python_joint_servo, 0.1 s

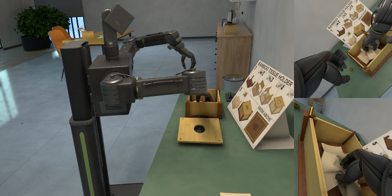R joints 93 4 -105 94 54 -63 79, 497 131 33, 0 0 -100, 91 42 0, 25, tips 13 20 105, 17 59 105, 3 57 105, -10 57 102, -23 59 92. L joints -25 99 42 121 96 -64 16, 448 309 205, 0 -1 -100, -92 39 0, 20, tips 12 -23 104, 18 -55 106, 3 -56 106, -11 -56 102, -23 -58 92. Torso joints 595. Base. Camera 191 -1106 592, 0 93 -37, 100 -3 -6
right.servo_j([1.628, 0.072, -1.836, 1.642, 0.947, -1.093, 1.374])
right.gripper.move(0.025)
right.move_thumb(0.013, 0.020, 0.105)
right.move_index(0.017, 0.059, 0.105)
right.move_middle(0.003, 0.057, 0.105)
right.move_ring(-0.010, 0.057, 0.102)
right.move_little(-0.023, 0.059, 0.092)
left.servo_j([-0.441, 1.724, 0.736, 2.118, 1.675, -1.112, 0.286])
left.gripper.move(0.020)
left.move_thumb(0.012, -0.023, 0.104)
left.move_index(0.018, -0.055, 0.106)
left.move_middle(0.003, -0.056, 0.106)
left.move_ring(-0.011, -0.056, 0.102)
left.move_little(-0.023, -0.058, 0.092)
torso.move(0.595)
base.move(0.000, 0.000, 0.000)

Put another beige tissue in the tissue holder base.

right.gripper.move(0.024)
right.move_thumb(0.013, 0.021, 0.105)
right.move_index(0.017, 0.058, 0.105)
right.move_middle(0.003, 0.058, 0.105)
right.move_ring(-0.010, 0.058, 0.103)
right.move_little(-0.023, 0.060, 0.091)
left.move_thumb(0.012, -0.023, 0.105)
